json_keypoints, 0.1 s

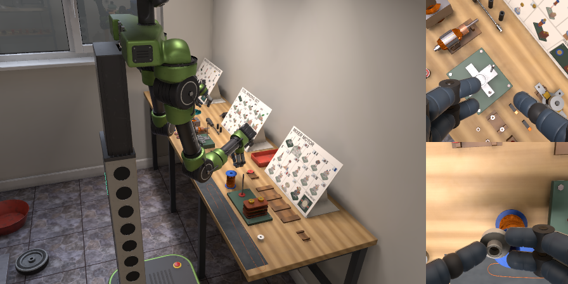R 467 112 118, 0 6 -100, 7 -100 -6, 15, tips 0 -17 129, 12 15 131, -12 15 131. L 437 545 284, 32 27 -91, 73 -68 5, 32, tips 0 25 145, 12 -24 147, -12 -24 147. Base. Camera -198 -1322 1074, 31 83 -47, 94 -34 3
{"right": {"points": [467.2, 104.9, 237.4, 466.3, 130.0, 118.7, 468.7, 94.7, 116.5], "thumb": [0.0, -17.4, 129.3], "index": [11.5, 15.2, 130.5], "middle": [-11.5, 15.2, 130.9]}, "left": {"points": [398.3, 512.1, 392.8, 455.7, 527.4, 285.4, 418.0, 562.5, 282.7], "thumb": [0.0, 24.6, 145.4], "index": [11.5, -23.7, 146.5], "middle": [-11.5, -24.3, 146.9]}, "base": [0.0, 0.0, 0.000]}

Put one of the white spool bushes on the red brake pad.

{"right": {"points": [461.2, 37.3, 267.0, 458.9, 54.2, 147.8, 461.5, 33.6, 146.6], "thumb": [0.0, -14.8, 127.7], "index": [11.5, 12.6, 128.8], "middle": [-11.5, 11.7, 129.2]}, "left": {"points": [398.2, 512.2, 392.8, 455.5, 527.7, 285.4, 418.0, 562.7, 282.7], "thumb": [0.0, 24.0, 145.4], "index": [11.5, -23.8, 146.4], "middle": [-11.5, -24.3, 147.0]}}
